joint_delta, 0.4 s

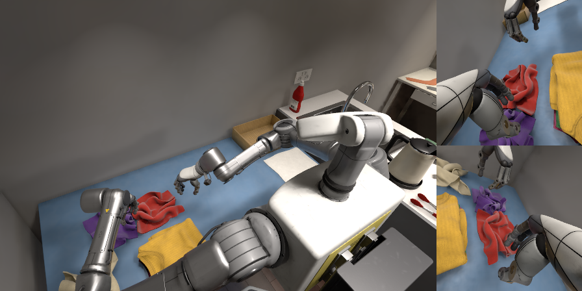R joints 67 23 -85 106 36 -60 59, 544 140 173, -3 -3 -100, 66 75 -4, 43, tips 14 21 134, 25 80 135, 7 80 135, -11 81 132. L joints 12 62 -15 112 75 -68 -21, 545 402 173, -5 6 -100, -64 76 8, 44, tips 14 -21 134, 25 -81 136, 7 -81 136, -12 -81 131. Torso joints 854. Base. Camera -120 446 1081, 63 -42 -66, -52 -85 5

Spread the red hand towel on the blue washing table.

R503501503504504497500501t500500500i500499500m500499500r500499500 L502502502503503496503499t500500500i500500500m500500500r500501500 T457 B500500500
